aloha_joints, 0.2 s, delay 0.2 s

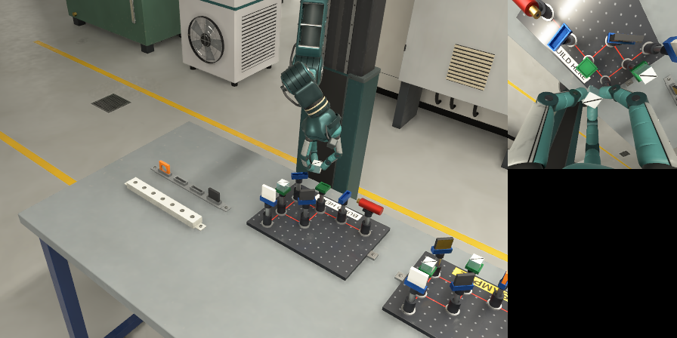R joints -28 8 110 42 -106 114, 346 222 994, 0 0 -100, 34 -94 0, 23, tips 0 -18 152, 18 10 152, -18 10 152. Torso joints 832. Base. Camera 1305 788 1768, -63 -51 -59, -64 77 2
[-0.490, 0.135, 1.922, 0.727, -1.851, 1.992, 0.16, 0.000, -0.018, 0.152, 0.018, 0.010, 0.152, -0.018, 0.010, 0.152, 0.832, 0.000, 0.000, 0.000]

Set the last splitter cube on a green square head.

[-0.556, 0.140, 1.881, 0.614, -1.634, 2.207, 0.06, 0.000, -0.014, 0.150, 0.009, 0.007, 0.149, -0.010, 0.007, 0.148, 0.832, 0.000, 0.000, 0.000]
